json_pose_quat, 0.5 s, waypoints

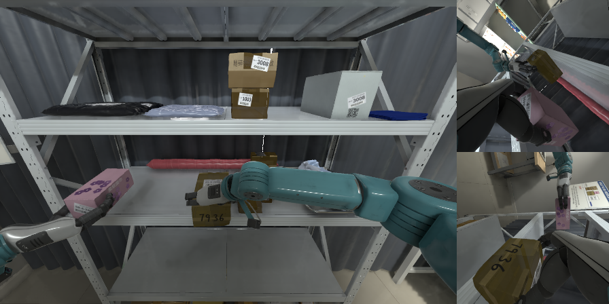R 541 55 88, 67 4 -74, -4 100 1, 96, tips 14 -23 116, 20 120 114, 4 118 118. L 470 365 152, 100 -1 9, 1 100 0, 69, tips 16 -6 125, 21 -89 126, 4 -90 125. Base. Head 0 22. Camera 139 0 425, 93 0 -37, 0 -100 0
{"right": {"position": [0.541, 0.055, 0.088], "rotation": [0.359, -0.015, 0.933, 0.014], "gripper": 0.096, "thumb": [0.014, -0.023, 0.116], "index": [0.020, 0.120, 0.114], "middle": [0.004, 0.118, 0.118]}, "left": {"position": [0.470, 0.365, 0.152], "rotation": [0.738, 0.002, 0.675, -0.003], "gripper": 0.069, "thumb": [0.016, -0.006, 0.125], "index": [0.021, -0.089, 0.126], "middle": [0.004, -0.090, 0.125]}, "base": [0.000, 0.000, 0.000], "head": [0.002, 0.379]}

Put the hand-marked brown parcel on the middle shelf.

{"right": {"position": [0.537, 0.055, 0.088], "thumb": [0.014, -0.012, 0.121], "index": [0.021, 0.113, 0.118], "middle": [0.004, 0.112, 0.120]}, "left": {"position": [0.470, 0.364, 0.152], "rotation": [0.739, 0.002, 0.674, -0.003], "gripper": 0.054, "thumb": [0.017, -0.036, 0.122], "index": [0.021, -0.069, 0.125], "middle": [0.004, -0.081, 0.124]}}
